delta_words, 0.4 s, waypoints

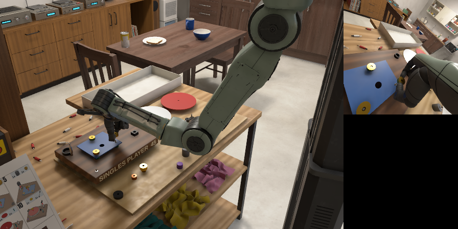R -224 765 1099, 0 100 1, 17 -1 99, 9, tips 23 36 128, 24 74 130, 8 54 76, -14 52 67. Base. Camera 869, 0 52 86, 100 0 0

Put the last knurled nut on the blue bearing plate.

R down 3 tipaway 0 close 9t500505498i501493496m500500500r500500500 B500500500
